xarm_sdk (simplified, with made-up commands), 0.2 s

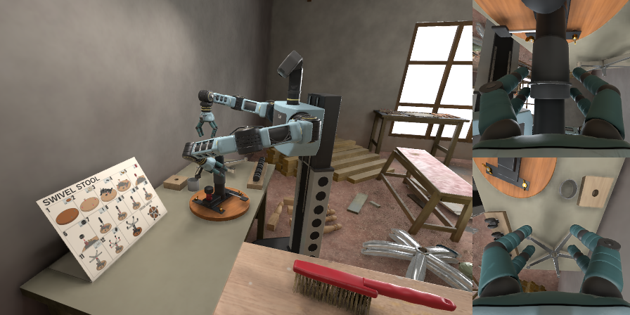R 471 -233 333, 0 0 -100, 93 -37 0, 55, tips 18 -36 131, 19 35 131, -19 35 131, -19 -35 131. L 427 11 204, -57 -52 -64, 68 -74 0, 65, tips 19 39 131, 19 -41 131, -19 -42 132, -19 39 131. Base. Camera 500 1115 670, -14 -93 -34, -99 14 2
right.set_servo_cartesian([471.5, -232.8, 333.1, -179.8, 0.1, 68.6])
right.set_gripper_position(418)
right.move_thumb(18.4, -35.8, 130.5)
right.move_index(18.6, 35.3, 130.8)
right.move_middle(-18.6, 35.4, 131.2)
right.move_ring(-18.6, -35.4, 131.0)
left.set_servo_cartesian([427.0, 11.1, 204.2, -179.7, 50.2, 42.8])
left.set_gripper_position(491)
left.move_thumb(18.6, 39.3, 131.0)
left.move_index(18.6, -41.5, 131.3)
left.move_middle(-18.6, -41.8, 131.6)
left.move_ring(-18.6, 38.6, 131.2)
base.move(0.0, 0.0, 0.0)

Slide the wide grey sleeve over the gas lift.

right.set_servo_cartesian([500.3, -220.9, 269.3, -180.2, 0.0, 65.6])
right.set_gripper_position(475)
right.move_thumb(18.4, -39.8, 130.5)
right.move_index(18.6, 40.4, 130.8)
right.move_middle(-18.6, 40.4, 131.2)
right.move_ring(-18.6, -40.4, 131.0)
left.set_servo_cartesian([452.1, 36.0, 221.3, -180.0, 48.1, 42.6])
left.set_gripper_position(574)
left.move_thumb(18.6, 45.9, 130.9)
left.move_index(18.6, -46.2, 131.1)
left.move_middle(-18.6, -46.6, 131.5)
left.move_ring(-18.6, 45.9, 131.1)
base.move(0.1, -0.1, 0.0)
